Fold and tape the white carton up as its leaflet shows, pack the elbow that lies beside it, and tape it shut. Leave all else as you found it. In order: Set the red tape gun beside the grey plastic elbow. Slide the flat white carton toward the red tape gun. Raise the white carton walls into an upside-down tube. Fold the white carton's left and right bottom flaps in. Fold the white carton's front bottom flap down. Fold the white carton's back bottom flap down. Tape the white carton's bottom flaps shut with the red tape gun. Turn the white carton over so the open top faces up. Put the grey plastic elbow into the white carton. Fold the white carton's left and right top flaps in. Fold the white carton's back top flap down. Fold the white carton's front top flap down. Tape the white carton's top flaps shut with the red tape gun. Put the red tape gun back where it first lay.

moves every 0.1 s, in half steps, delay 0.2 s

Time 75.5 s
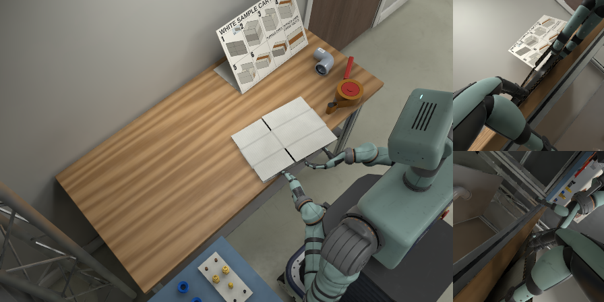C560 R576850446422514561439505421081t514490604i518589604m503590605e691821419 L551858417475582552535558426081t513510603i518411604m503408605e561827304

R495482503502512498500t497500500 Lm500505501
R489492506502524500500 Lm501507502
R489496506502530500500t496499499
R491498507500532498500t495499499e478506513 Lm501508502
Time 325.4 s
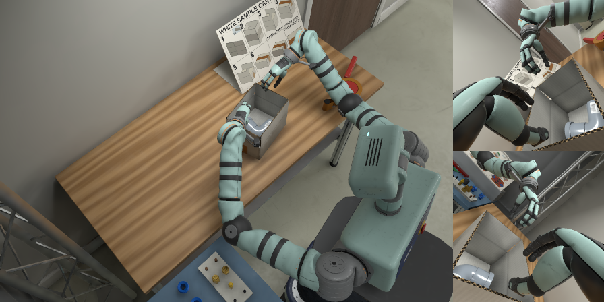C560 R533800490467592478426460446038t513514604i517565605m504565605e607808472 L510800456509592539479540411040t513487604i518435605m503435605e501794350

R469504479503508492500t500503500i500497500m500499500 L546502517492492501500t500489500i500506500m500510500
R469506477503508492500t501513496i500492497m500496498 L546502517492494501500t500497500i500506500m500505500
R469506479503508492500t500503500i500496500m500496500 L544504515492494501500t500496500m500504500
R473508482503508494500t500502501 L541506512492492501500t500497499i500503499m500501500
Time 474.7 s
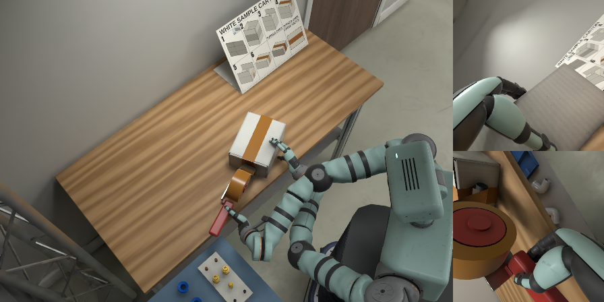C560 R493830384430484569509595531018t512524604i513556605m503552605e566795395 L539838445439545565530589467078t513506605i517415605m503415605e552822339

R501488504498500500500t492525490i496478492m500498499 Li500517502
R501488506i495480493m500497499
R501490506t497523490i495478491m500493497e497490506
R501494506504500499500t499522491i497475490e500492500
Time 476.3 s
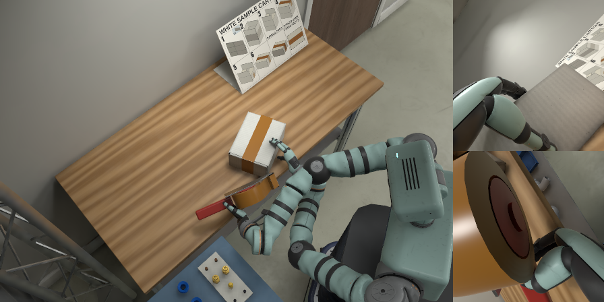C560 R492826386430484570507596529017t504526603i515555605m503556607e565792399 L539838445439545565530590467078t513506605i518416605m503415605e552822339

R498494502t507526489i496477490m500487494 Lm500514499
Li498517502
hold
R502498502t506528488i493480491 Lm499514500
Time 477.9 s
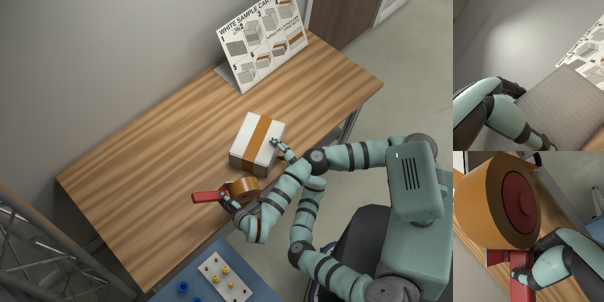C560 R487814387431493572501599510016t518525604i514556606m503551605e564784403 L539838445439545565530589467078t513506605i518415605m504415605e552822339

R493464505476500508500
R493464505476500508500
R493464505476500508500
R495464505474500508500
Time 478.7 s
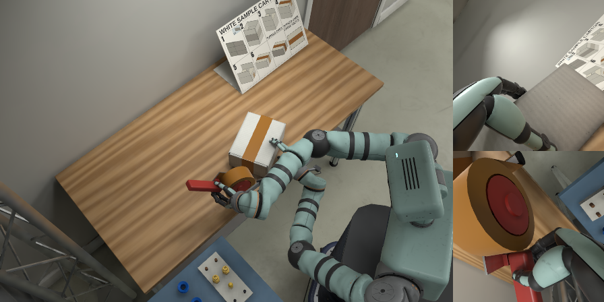C560 R484799389431510571486595473017t514525604i515557606m503552605e564776415 L539838445439545565530589467078t513506605i518415605m504415605e552822339

R501466508474500510500i499476490m501492497 Li499517502
R502466510474500510500
R502466510474500510500t497523491i497479491 Li499517502
R502466510474500508500t499524491i492486495m500491496
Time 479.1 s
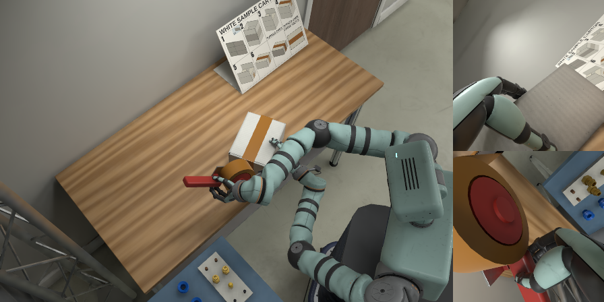C560 R483792391429518568478586454017t510525604i520555606m503553605e566773422 L539838445439545565530590467078t513506605i518415606m504415605e552822339

R502468510474500508500t504525491i493489496
R502468510474500510500t505525491i495485494
R502466510474500510500t503524491i497480491 Lm499515500
R504464511474500510500t499524491i497477490m501493497 Li499517502
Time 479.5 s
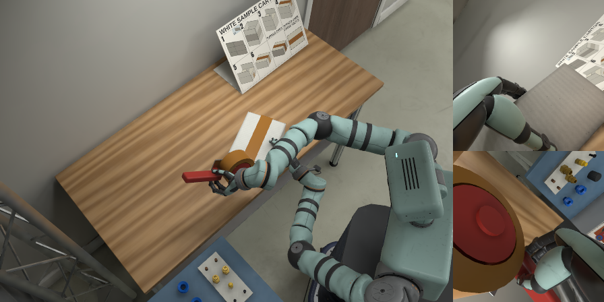C560 R484786393428526564472573438017t507525604i520554606m503553605e568773430 L539838445439545565531590468078t513506605i518415605m504415605e552822339

R506464513474500508500
R506464515474500508500
R506466515474500510500t498525490i502476490m501495499
R506466515474500510500
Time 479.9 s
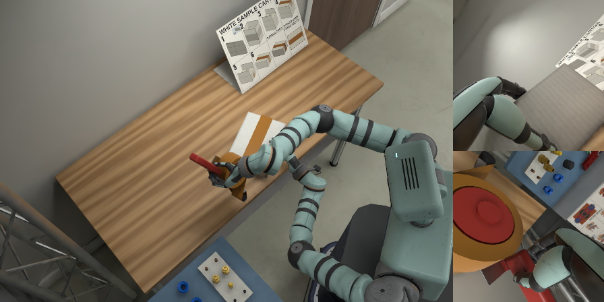C560 R484779395425533558466556424017t512524604i514555606m503552604e570773436 L539838445439545565530590468078t513506605i518415605m503415605e552822339

R508464515474500510500
R508462515474500510500t499526490i495481492m500494498
R507464517474500510500t504526490i494485493m500492496
R506464515474500510500t506526490i496483492
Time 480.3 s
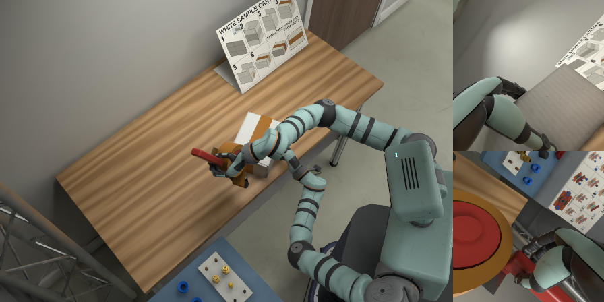C560 R485772398422538550462536415016t508523604i523551605m504553605e573775442 L539838445439545565530590467078t513506605i518415605m503415605e552822339

R506466515474500510500i499480491m500493497
R506472511480500509500
Ri493482492m500494498
Rt504527489i491487494 Lm500514500
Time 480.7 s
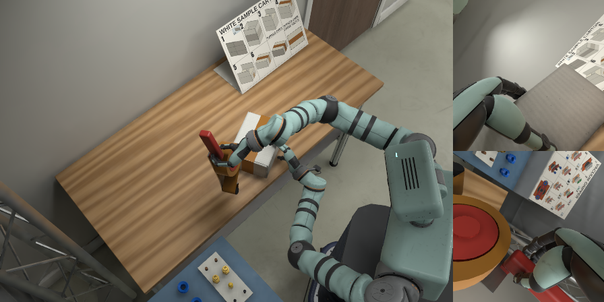C560 R487764402419541542460514409017t511523604i523552605m503552604e576777447 L539838445439545565530590467078t513506605i518415605m503415605e552822339

R500496498t507527489i493485493m501492497
Rt507527490i497481492
L501502496
Rt502526490i499479491m500494498 L505486495
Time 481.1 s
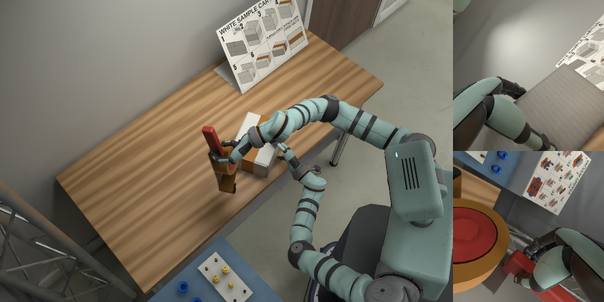C560 R487763403418541540460510409017t511524604i520553605m503552605e577777448 L539838445438545565531590468078t513506605i518415605m503415605e552822339

L508470487
L510460477i500512501m500509500
L508452463497500495500i500505500m501500500e472492471
L505446444490500488500i500491499m500490500e462488458
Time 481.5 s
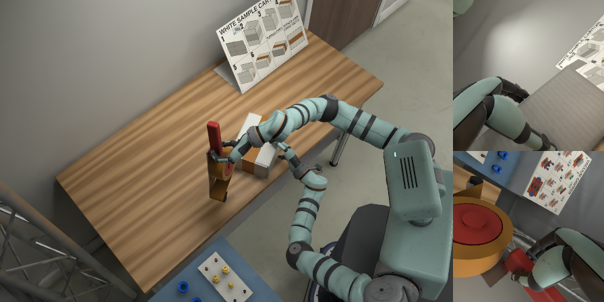C560 R487763403418541540460510409016t515524604i515553605m503551604e577777448 L539835444439546564532589467068t513506605i517426607m503425605e550822338

R503496496t499526490 L499442427484498485500i500486499m500488500e458492447
L495442416480498483500i501487499e459494439
L489442411480500483500e463494440
L488442411482500483500m500498500e469494440
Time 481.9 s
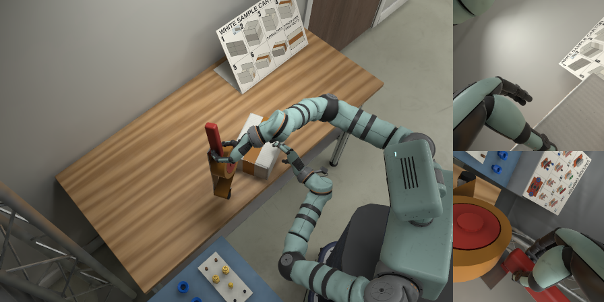C560 R487763403418541540460510409016t514524604i516553605m503551605e577777448 L540824432443555561538583460072t513506605i517422607m503420606e543821328

R503496496500500500500 L485448415482500483500e474492443
L480454418484502487500e472484443
L476460419486502488500e471480439
R504498499 L472462421486502488500e473476437
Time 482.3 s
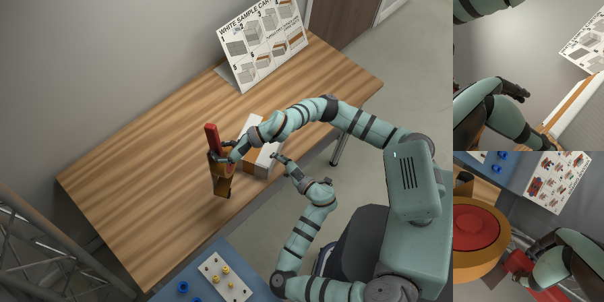C560 R487763403418541540460510409017t513524604i516553605m503552605e577777448 L538813413452570552549571449078t513506605i518416606m503416606e536820315

L470462422485504490500e474468433
L469464424485504490500e475460429
Rt498526490 L469464424486504488500e477454428
L469464424486504488500e482450422
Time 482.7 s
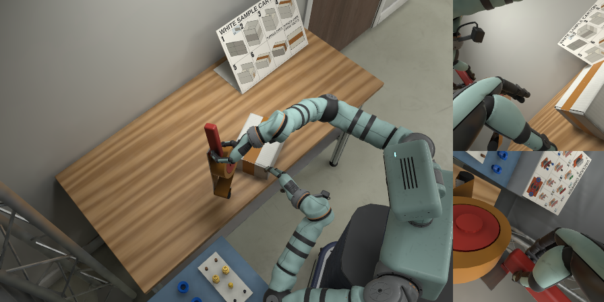C560 R487763403418541540460510409017t513524604i516553605m503552605e577777448 L532805396460580546553561440078t513506605i518416606m503415606e530814301

R502496498 L470464422486504488500
L470462422486502488500
L472460423488500488500
L476460421489496490500
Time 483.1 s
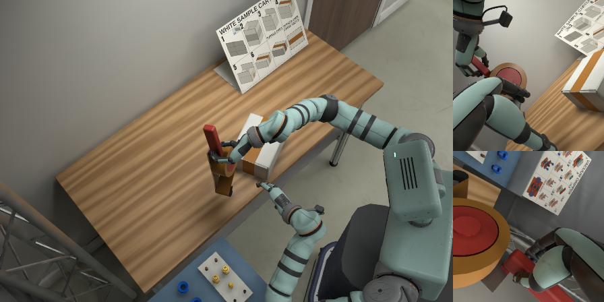C560 R487763403418541540460510409017t512523604i516553605m503552605e577777448 L525799379469587538555549433078t513506605i518416606m503415606e526804284

L476460421493494495500
L476458421495492495500
L478458420493490495500
L478460420493492495500e537460433
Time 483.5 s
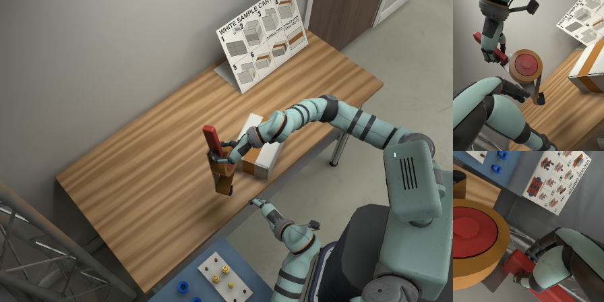C560 R487763402418541540460510409017t511523604i516553605m503552605e577777448 L519791361474591531559540430078t513506605i518416606m503415606e528792266

L483468439495494495500e530478452
L494482473
hold
Rt501526490 L502496502
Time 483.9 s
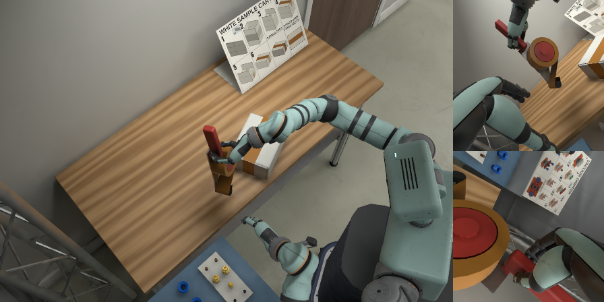C560 R487763402418541540460510409017t511523604i516553605m503552605e577777448 L515783345476594526564535432078t513506605i518416606m503415606e536784251

hold
hold
hold
hold
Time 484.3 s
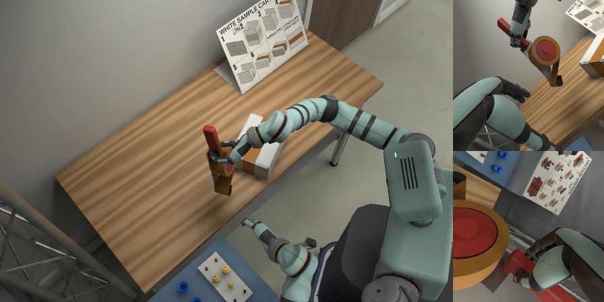C560 R486763403418541540460510409017t511523604i516553605m503552605e577777448 L514783344477594525565534432078t513506605i518416606m503415606e536783251

hold
R504494501 L504496503
R506480499e504484501 L506484501e510464489
R509460497500500502500e512460498 L508464499500500502500e524424477
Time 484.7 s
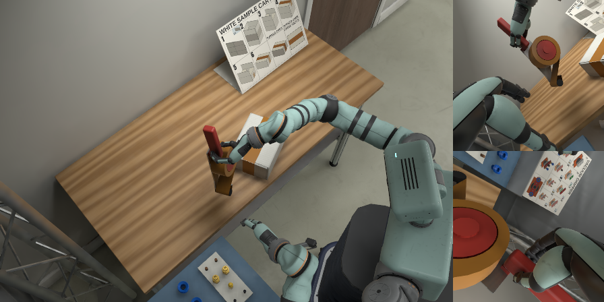C560 R487763402418541540460510409017t511523604i516553605m503552605e577777448 L514783344477594525565534432078t513506605i518416606m503415606e536783251

R512444498e517444493 L510446498e527414480
R512442500502500500500e518438491 L508442499502500502500e524420488
R506448501e514444488 L504448501e517434495
R498456502e512450488 L500454502e512444498
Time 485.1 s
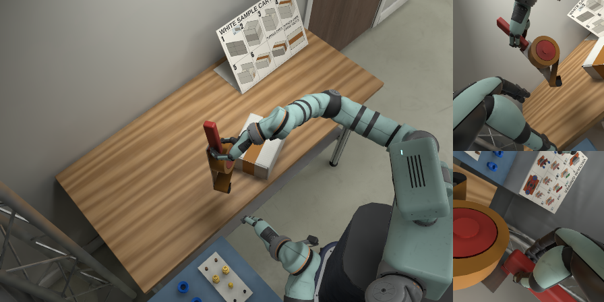C560 R487756402418540540460509409017t512523604i516553605m503552605e579769448 L515776344476594525565535432078t513506605i518416606m503415606e540769247

R495468503e510458489 L497466504500500498500e510452500
R497482504e509470491 L498480502e508464499
R502494502498500498500e507488495 L500492500e504482501
Re501498496 L504498501500500500500e500496502
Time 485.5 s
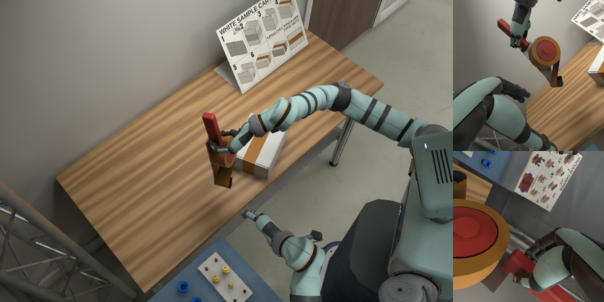C560 R487746402418540540460510409017t512523604i516553605m503552605e582757446 L515766344476594526565535433078t513506605i518416606m503415606e544755246

R504498501t502527490
hold
hold
L504494501 B502500501
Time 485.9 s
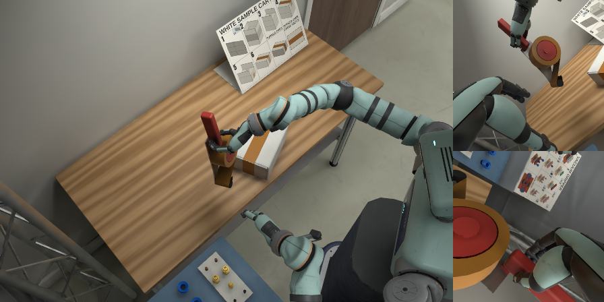C560 R487746402418541540460510409017t512523604i516553605m503552605e583756445 L515766344476594526565535433078t513506605i518416606m503415606e545752245

B508499503
B517499507
B527498511
B536497514
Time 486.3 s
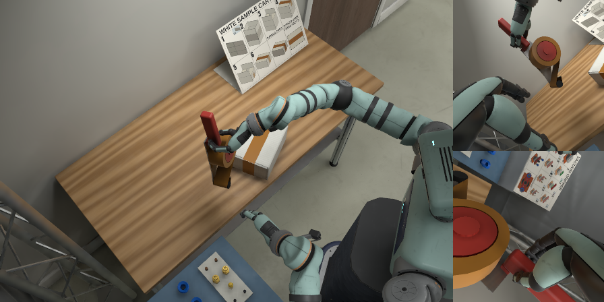C560 R486746402418541540461510409017t512523605i516553605m503552605e581756446 L514766344476594526565535433078t513506605i518416606m503415606e544752246

R493500505500500500500 B544497517
B551497520
B555496522
B558496523
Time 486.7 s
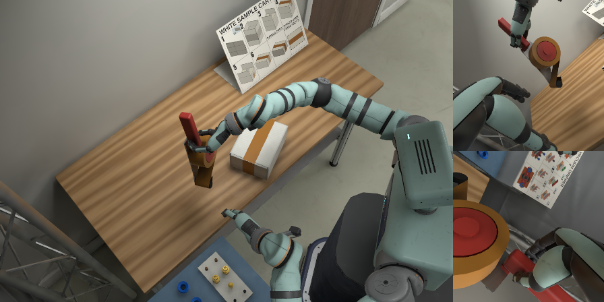C560 R469746402416541536464510407017t512523605i516553605m503552605e563756449 L499766346475594525568535436078t513506605i518416606m503415606e534753249

B560496524
R506494499 B559496524
B556496522
B552497520
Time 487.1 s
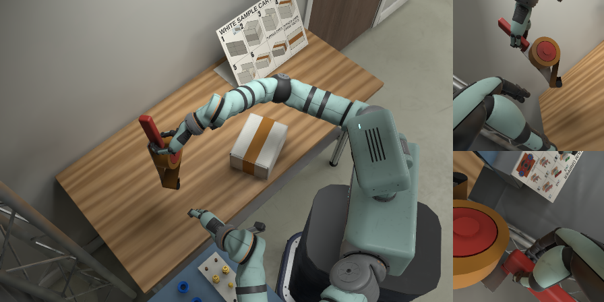C560 R442746401414541530471509405017t512523605i516553605m503552605e533756454 L476766346473594523573535441078t513506605i518416606m503415606e518752252

B546497518
B538497516
B529498512
B520499508
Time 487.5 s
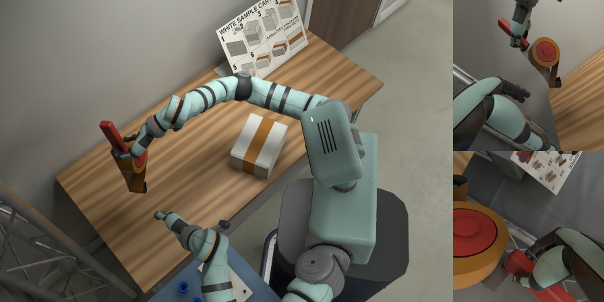C560 R416747397412541525477509403017t512523605i516553605m503552605e505756457 L455766345472594521576535445078t513506605i518416606m503415606e503752253

B510499504
hold
hold
hold
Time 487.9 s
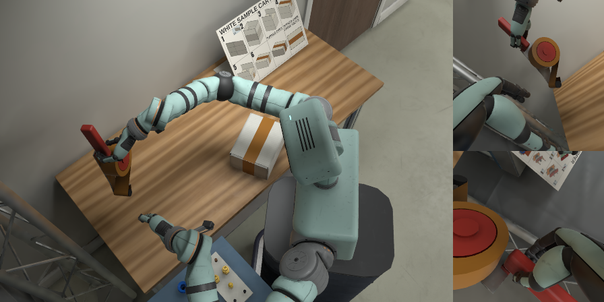C560 R407747395412541522480510403017t512523605i516553605m503552605e493755457 L446766344472594520578535447078t513506605i518416606m503415606e498752253

hold
hold
hold
hold
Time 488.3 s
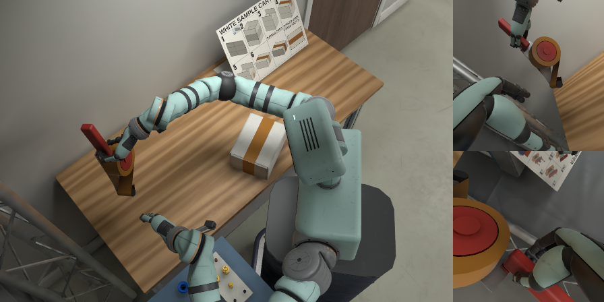C560 R408746395411541522480509403017t512523605i516553605m503552605e493756457 L447766344471594520578535448078t513506605i518416606m503415606e497752254

hold
hold
R515522535500494502500
R524550568501488506500
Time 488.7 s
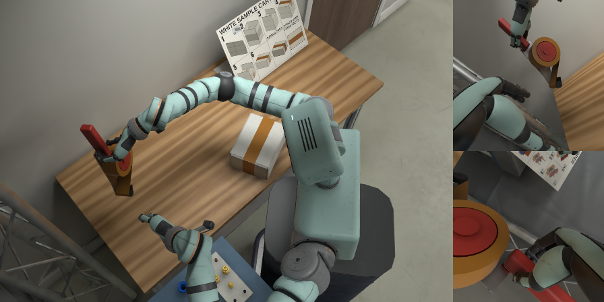C560 R407746395411541522480509403017t512523605i516553605m503552605e493756457 L447766344472594520578535447078t513506605i518416606m503415606e497752254

R528560583501486508500
R530560584501486506500t500526489m500495498
R528558579501488506500
R528558577501488506500
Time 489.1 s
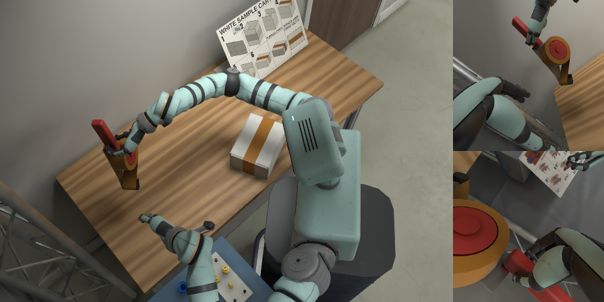C560 R411756406409537516486509401017t513523605i516553605m503552605e500765469 L447766344472594520578535447078t513506605i518416606m503415606e497752254

R528560577501486506500
R526560577501486506500
R526560579501486508500
R526560579501488508500i501480492
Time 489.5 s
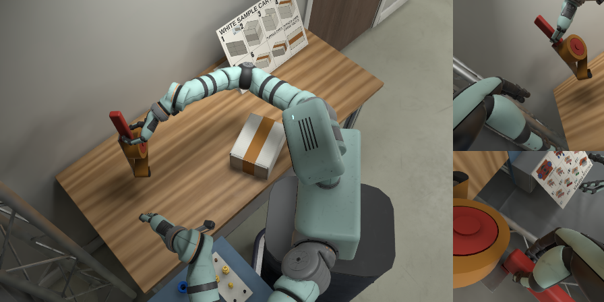C560 R416769423406533507496509400016t512524604i516553605m503552605e513775483 L447766344471594520578535447078t513506605i518416606m503415606e497752254

R523558572501488506500t500525491
R517556559501488506500t499525490i499482492
R508556540502492500500i495486494
R499554520503498494500
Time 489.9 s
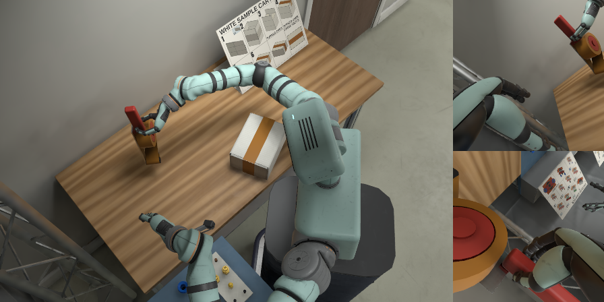C560 R421783440404528497506509401017t513523604i522552605m503553605e527783491 L447766345471594520578535447078t513506605i518416606m503415606e497752254

R491550507503500492500t502525491i497484494
R488548500502502490500i498482493
R481534495502508484500
R473518494503512480500
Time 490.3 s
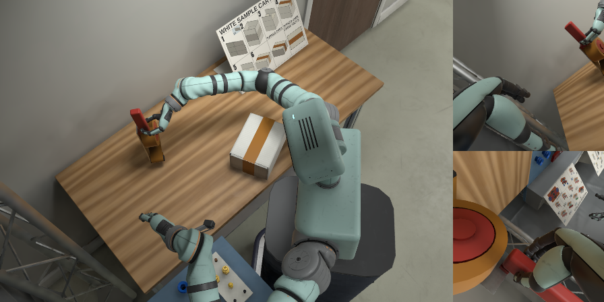C560 R421796446405530493510510401017t512524604i519553605m503553605e529791489 L447766345471594520578535447078t513506605i518416606m503415606e497752254

R469512493503514478500
R470510495504518476500
R478506501501522480500
R483500507499526484500t500525490i499480492
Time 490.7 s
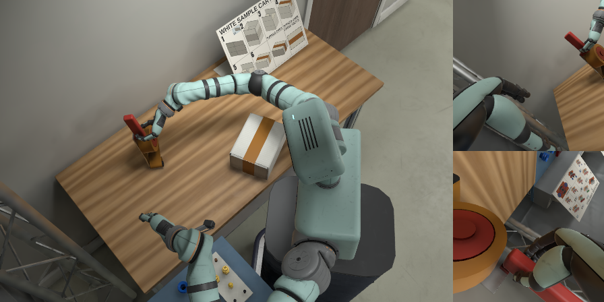C560 R415804445410543501504510401017t512524604i518553605m503553605e522788485 L447766345471594520578535447078t513506605i518416606m503415606e497752254

R486500512497528483500
R488500512497528483500
R488500512497528483500t499525490i497482493
R488500512498528486500
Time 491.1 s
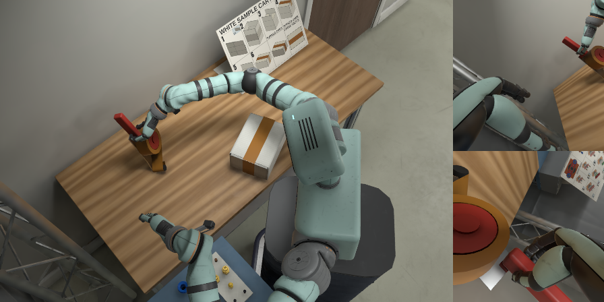C560 R410806447419556516486509401017t514524605i520553605m503552605e517783484 L447766344471594520578535447078t513506605i518416606m503415606e497752254

R486500512498528486500
R486498512497528483500i500480492
R486498512497528483500
R488500510496528485500
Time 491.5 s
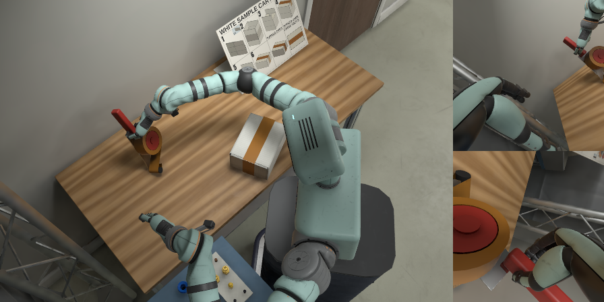C560 R407808450431566531467509406017t514524605i516554605m503552605e512779481 L447766345471594520578535447078t513506605i518416606m503415606e497752254

R500502514496530487500t498526490i497482493m500496499
R511504520493530491500
R515504523491530493500
R515506523493530491500
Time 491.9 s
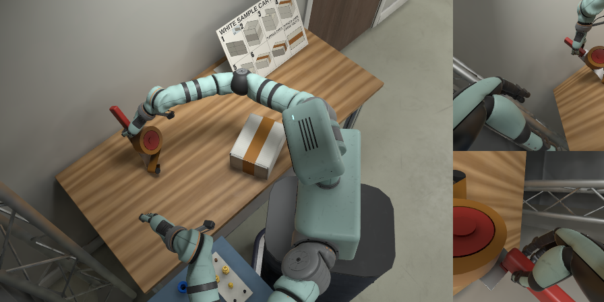C560 R404809453447574542448510415017t514523605i521553605m503552604e508776477 L447766344471594520578535447078t513506605i518416606m503415606e497752254

R515506523493530491500
R515506521491530491500
R515506521491530491500
R515504521491530491500
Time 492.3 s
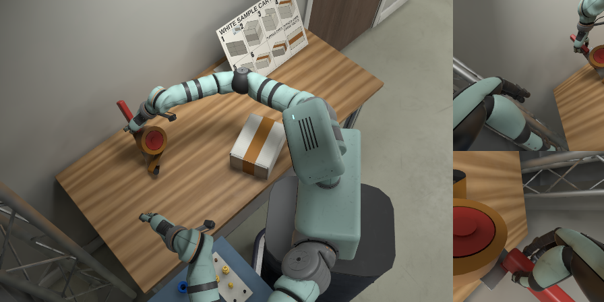C560 R407811459462580547430508429017t514523605i520553605m503552605e509775478 L447766345471594520578535447078t513506605i518416606m503415606e497752254

R515504523493530491500
R515504523493530491500
R515504523491530493500
R515504521491530493500
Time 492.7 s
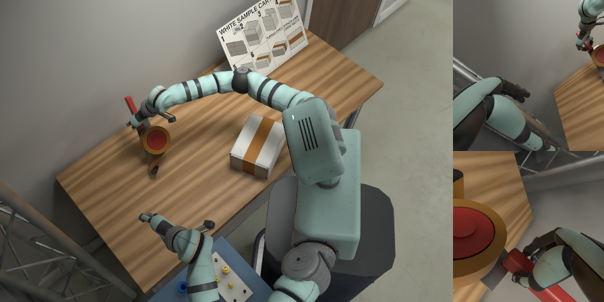C560 R410814464479585548416509447017t513523605i520553605m503552605e508775478 L447766344471594520578535447078t513506605i518416606m503415606e497752254

R520506517489530494500
R524510514486530498500
R526514512486528498500
R527514510486528498500
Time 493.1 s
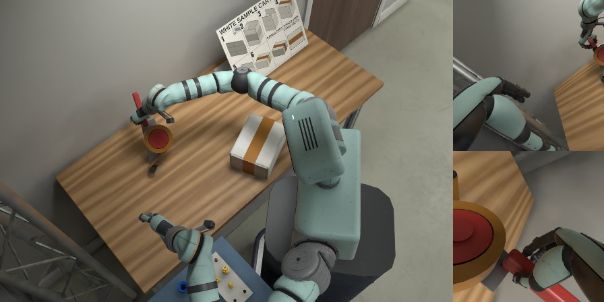C560 R414816468494590544406510467017t512523605i520553605m503553605e509775478 L447766344471594520578535447078t513506605i518416606m503415606e497752254

R524514512486528500500t503526490m501494498
R524514512484528500500e513502510
R527514510484528498500
R526514512484528498500
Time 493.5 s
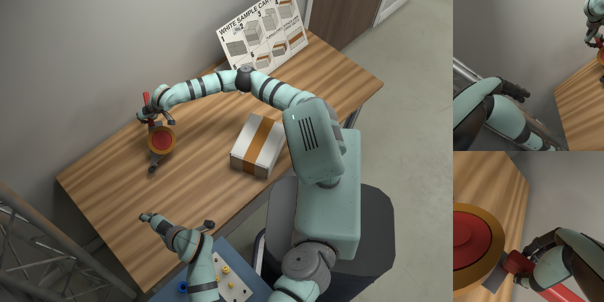C560 R419820471503594534401507487017t511523605i520552605m503553605e512777481 L447766345471594520578535447078t513506605i518416606m503415606e497752254

R526514512486528500500
R524512512486528500500
R526514512484528498500t505526490i496483493m500492497
R524514512484528500500
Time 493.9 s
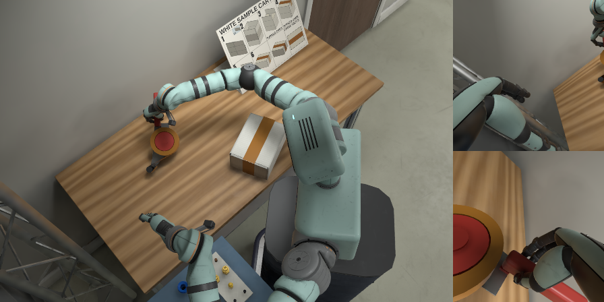C560 R425825473509597521401507508017t510523604i520552605m503554605e516778484 L447766345471594520578535447078t513506605i518416606m503415606e497752254

R517518505483528503500
R510524498483530507500t508526490i500482492
R507528495482530509500
R507528495480528509500
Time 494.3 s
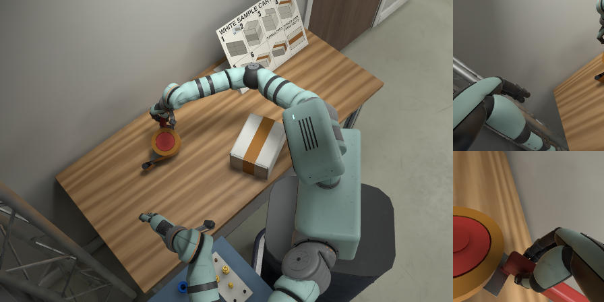C560 R429829475511599506404508528017t509524604i516552605m503554605e519780486 L447766345471594520578535447078t513506605i518416606m503415606e497752254

R507528495480528509500
R505526495482526509500
R494518499487516508500
R481510505491506507500
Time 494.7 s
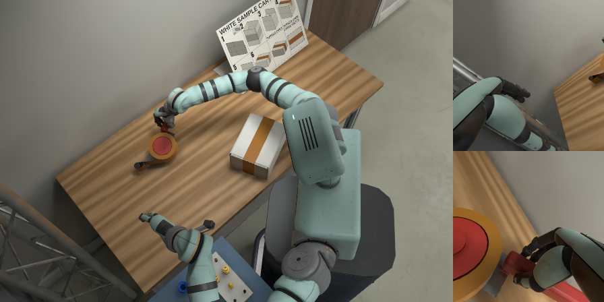C560 R430837474503599490412507547017t511523605i521551605m503554605e522785487 L447766345471594520578535447078t513506605i518416606m503415606e497752254

R474506508495502505500t508527490
R474506508495500503500
R474506508495500503500
R474506508493500505500t509527489
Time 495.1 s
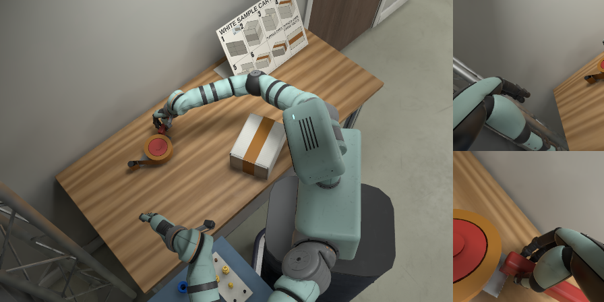C560 R426841474497598482416507553017t510523605i521551605m503554605e521788484 L447766345471594520578535447078t513506605i518416606m503415606e497752254

R476506508493502505500
R476506508495502505500
R474508508495500505500
R476508508495500505500
